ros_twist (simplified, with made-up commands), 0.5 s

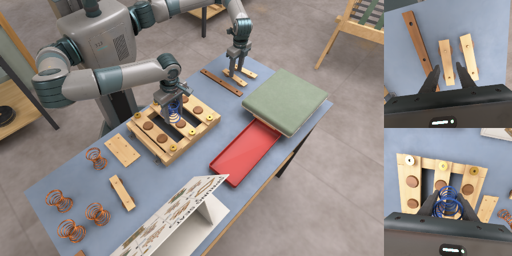R 586 -31 995, -1 -1 -100, 0 -100 1, 58. L 546 441 909, 0 0 -100, 8 100 0, 50. Base. Camera 1087 -395 1771, -42 39 -82, 70 71 -2

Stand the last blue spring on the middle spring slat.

right_twist: {linear: {x: 0.003, y: 0.025, z: -0.048}, angular: {x: 0.00, y: 0.00, z: 0.00}}
right_gripper: {position: 0.047}
left_twist: {linear: {x: 0.000, y: -0.001, z: 0.000}, angular: {x: 0.00, y: 0.00, z: 0.00}}
left_gripper: {position: 0.050}
cmd_vel: {linear: {x: 0.000, y: 0.000}, angular: {z: 0.000}}
